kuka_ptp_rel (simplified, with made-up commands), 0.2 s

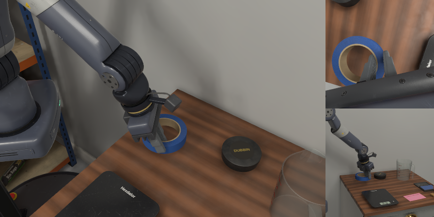R joints 30 28 101 11 32 -23, 467 -212 74, 33 -8 -94, -26 -96 -1, 17. Torso joints 521. Camera 408 -683 626, 10 73 -68, 99 -13 0

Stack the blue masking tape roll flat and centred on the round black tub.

PTP_REL {A1 -1.42, A2 3.60, A3 -8.63, A4 -1.97, A5 4.76, A6 3.42}
GRIP(0.4)
